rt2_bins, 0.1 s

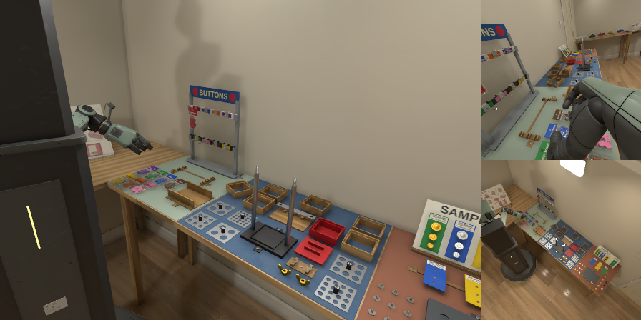R 291 -420 161, 16 -71 -69, -97 -22 1, 33, tips 21 20 133, 21 93 134, 8 52 90, -13 48 80. Base. Camera -827 -32 552, 72 -60 -36, -63 -78 4

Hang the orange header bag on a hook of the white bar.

0 127 142 115 143 132 129 181 128 128 128 128 128 128 128 128 128 128 128 128 128 128 128
